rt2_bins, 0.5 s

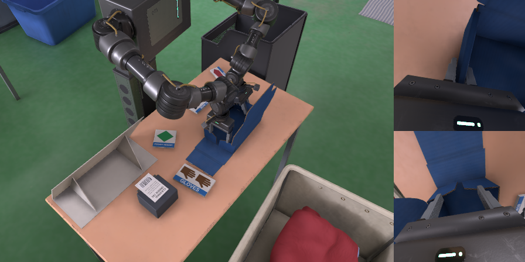R 496 -138 85, 0 1 -100, -100 4 0, 81. L 504 108 23, 42 -2 -91, -3 -100 0, 14. Base. Camera 935 -927 1252, -36 51 -78, 82 57 -1

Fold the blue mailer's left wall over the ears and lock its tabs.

0 128 128 128 128 128 128 62 129 125 143 137 127 128 251 128 128 128
